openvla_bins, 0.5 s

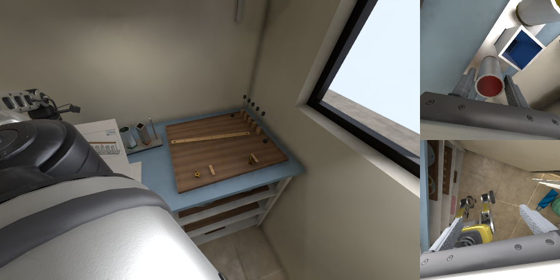R 292 145 42, 0 72 69, 73 47 -49, 110. L -564 25 619, 0 72 69, 71 49 -51, 55. Base. Head 43 44. Camera 540, 0 -72 -69

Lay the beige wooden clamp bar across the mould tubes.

128 128 128 128 128 128 255 135 98 102 128 129 129 125 128 128 128 128 128
